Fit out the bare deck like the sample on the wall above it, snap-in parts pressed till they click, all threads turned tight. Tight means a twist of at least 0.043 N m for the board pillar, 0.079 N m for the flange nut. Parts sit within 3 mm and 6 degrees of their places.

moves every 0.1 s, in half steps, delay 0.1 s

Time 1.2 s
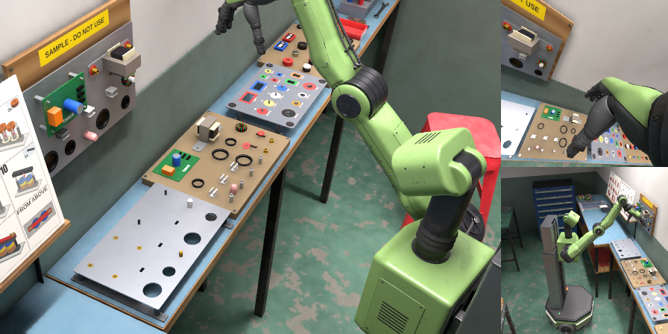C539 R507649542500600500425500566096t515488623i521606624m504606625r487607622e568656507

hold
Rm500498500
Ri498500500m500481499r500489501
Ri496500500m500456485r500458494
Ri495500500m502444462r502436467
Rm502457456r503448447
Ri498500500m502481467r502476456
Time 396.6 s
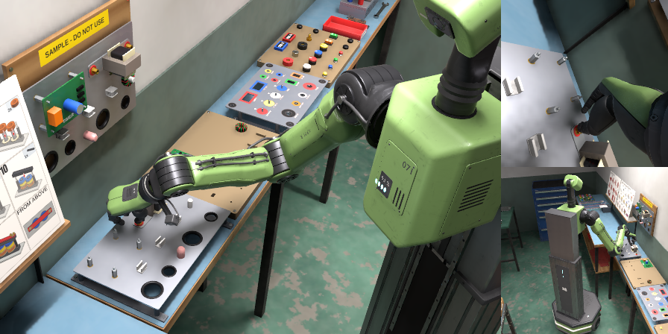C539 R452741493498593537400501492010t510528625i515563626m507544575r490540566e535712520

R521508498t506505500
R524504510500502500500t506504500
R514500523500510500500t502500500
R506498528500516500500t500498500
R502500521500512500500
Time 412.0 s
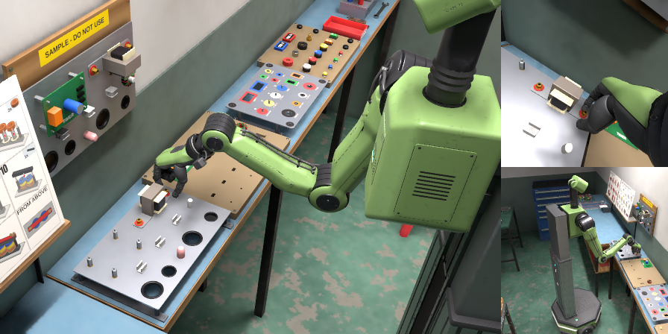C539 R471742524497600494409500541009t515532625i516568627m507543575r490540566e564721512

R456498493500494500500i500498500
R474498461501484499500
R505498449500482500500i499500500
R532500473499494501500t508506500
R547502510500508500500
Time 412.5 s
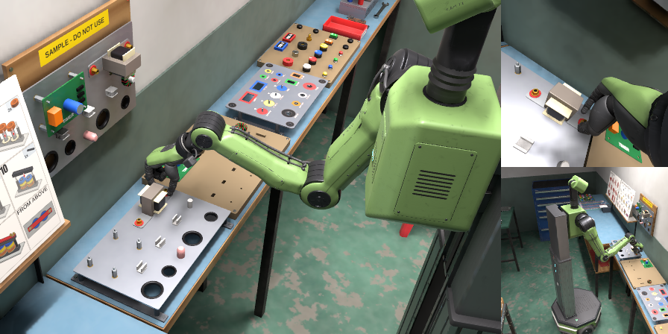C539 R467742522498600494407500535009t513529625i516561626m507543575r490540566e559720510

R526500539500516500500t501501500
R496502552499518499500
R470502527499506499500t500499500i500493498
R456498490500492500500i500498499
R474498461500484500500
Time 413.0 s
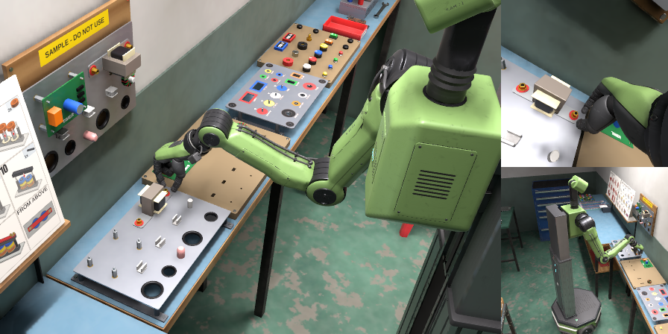C539 R469742528497600493410500544006t515532625i515562626m507543575r490540566e561720514

R505498449500484500500i500501500
R534498474499494501500t508506499
R545500511500508500500
R524502541500516500500t501501500
R495504551501516499500
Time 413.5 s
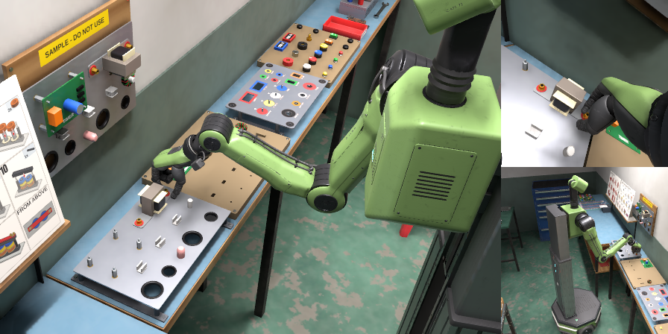C539 R471742522497600493407500538007t515532624i516565626m507543575r490540566e564722510

R470502527500506500500i499493499
R458498492500494500500i500498500
R474498461500484500500
R505498449500484500500
R532500473499494501500t508506499
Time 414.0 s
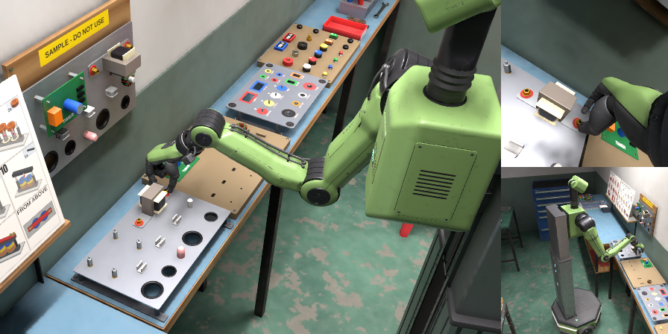C539 R466742524498600494408500538011t508527625i515562626m507543575r490540566e559720512

R545502511500508500500t502503499
R524500541500516500500t500501500
R495502551500516497500t499499500
R470502527499506499500i499493498
R458498492500494500500i500498499
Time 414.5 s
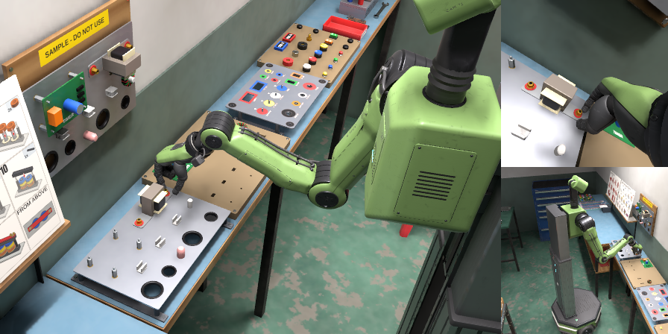C539 R471742527497600494410500543006t515532624i516563626m507543575r490540566e563721514

R476498462500484500500
R505498449501482501500i500501500
R531498474500494503500t508506500
R545500511500508500500t503503500
R526500539500516500500t501501500
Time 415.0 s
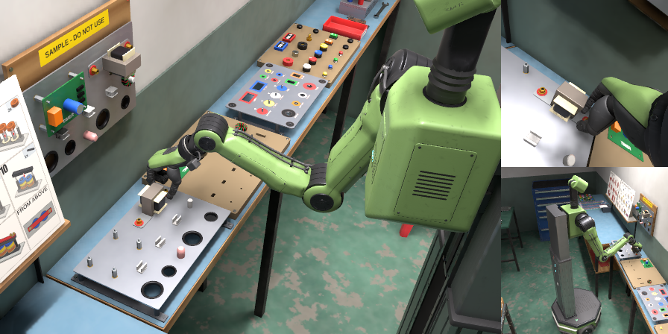C539 R469742521497600494406500535007t514531624i516562625m507543575r490540566e561721510

R496504550499518499500
R470502527499508499500i499493499
R453498496500494500500i500498500
R466498486
R486498492500496500500
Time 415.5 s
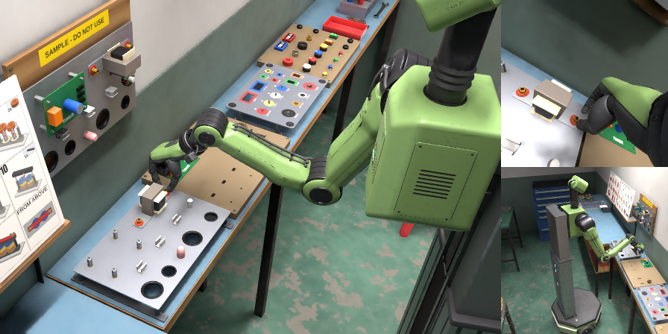C539 R467742527497600493409500542009t512529625i515562625m507543575r490540566e559719513

Rt507507499
Rt509508499
R497500494t510509499
R507500473499492501500t511510499
R518500456500486503500t513511499
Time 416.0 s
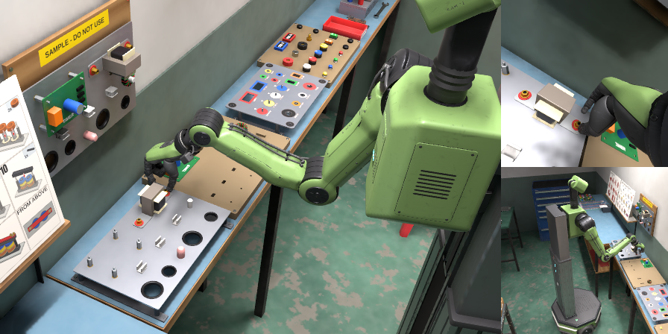C539 R465742526498600494409501540012t508526625i516562625m507543575r490540566e558719513

R535498476501496501500t513512498
R547500510500508500500t501502500
R526500539500516500500t496497501
R496504552500518497500t494495501
R472510531499508496500
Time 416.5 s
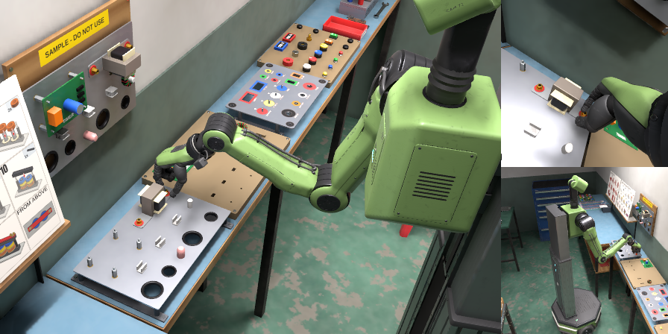C539 R472741523496600494408498540003t519535624i516563626m507543575r490540566e564722512

R455504495500494500500t498498500
R474498461500484500500
R507496448500482500500
R532498473499494501500t507504500
R545502511500508500500
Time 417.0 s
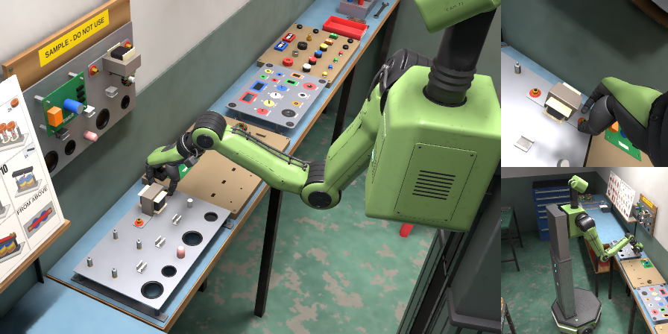C539 R467742522498600493407500536008t513530625i516562625m507543575r490540566e560720510

R524500541500516500500
R497504551500518497500
R470506527499506499500i500493499
R453500490500492500500
R474498461500484500500i499500500
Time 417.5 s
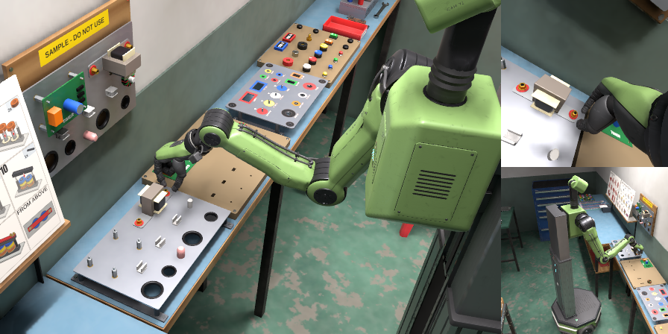C539 R469742528497600493410500544006t515532625i516562626m507543575r490540566e562720514

R507498450501484501500i500501500
R534498477501494501500t507506499
R545500508500506500500t502502500
R523500523500510500500
R494504523499508499500i499494499
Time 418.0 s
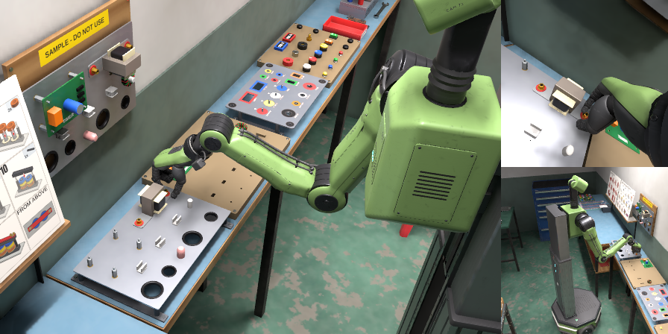C539 R471742522496600494407499538008t516532624i516567627m507543575r490540566e564722510

R482504510500502497500i500491498
R477502497500496500500i500493498
R482502496500498500500i500498499
R487500504i500501500
R490500510500502500500
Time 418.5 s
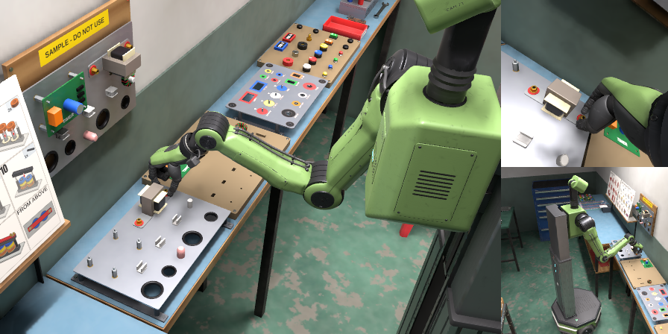C539 R468743524497600493408500539005t516532625i516560625m507543575r490540566e560720512

R489500511t499501499
R487500510500502500500
R487500510t497506498
R490500507t497510498
Rt496513497
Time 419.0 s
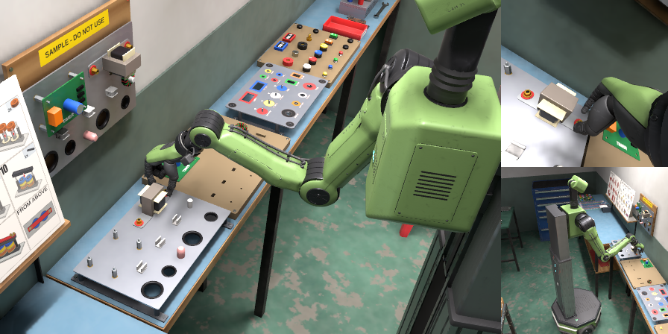C539 R465743526498600493409501541015t517522626i516562625m507543575r490540566e558719513

Rt496516496
Rt495518496
Rt495520495
Rt495521495
R492500503t495522494
R490500501501498501500t495524494
R489500500t495525493
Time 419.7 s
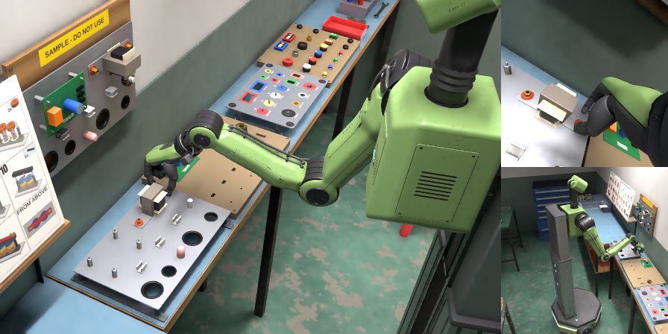C539 R465743525498600493409501541014t516523625i516562625m507543575r490540566e558719513

R489500500501498501500t495526493
Rt496527492
Rt497528492
Rt498529491
R487500504t498530491
Rt498531490
R484500504500498503500t498532490
R482500502t499532489
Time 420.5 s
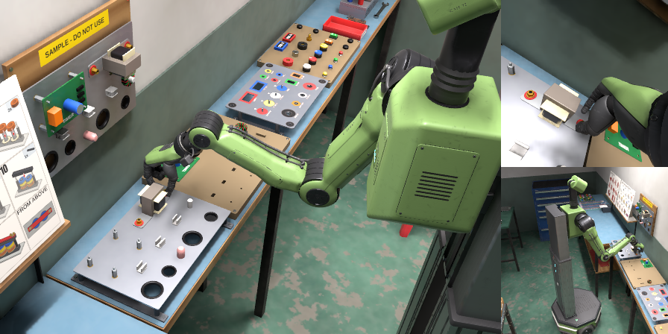C539 R465743524498600493408501540012t514526625i516562625m507543575r490540566e557719512

R480500500t499533488
R480500500501496501500
R482500502t501533488
R480500500t502534487
R486500492500496503500
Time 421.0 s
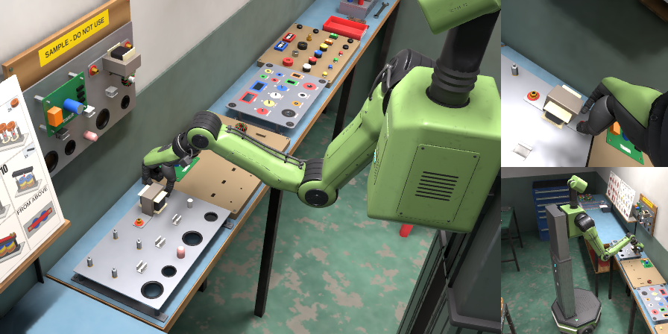C539 R465743523499600493408502538011t512527625i516562625m507543575r490540566e556719511

R493500487501492504500
R503500489t506533487
R511498497500500503500
R510498510500506503500
R503496520500508503500t507521490
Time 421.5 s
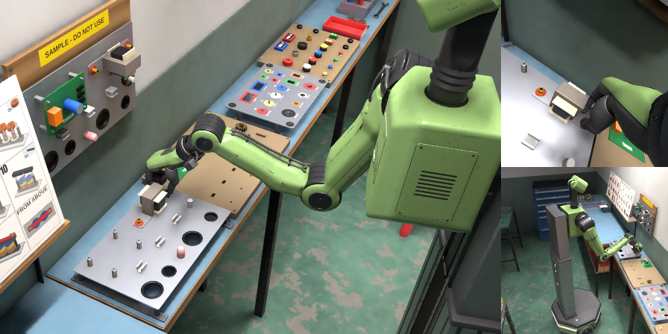C539 R467743521499600493407501536000t510539622i516562625m507543575r490540566e559720510

R500502517500506500500t502495502
R494500511t501485507
R492500509500502500500t500483508
R490500507t500484506
R490502507
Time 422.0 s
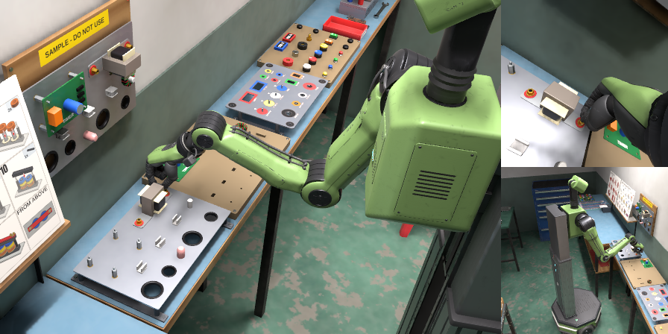C539 R466742525497600493408500540000t516547619i516562625m507544575r490540566e559720512

R492504506t500486503
R496504504t499486503
R501504501500500500500t498486503
Rt498486503
Rt498486503
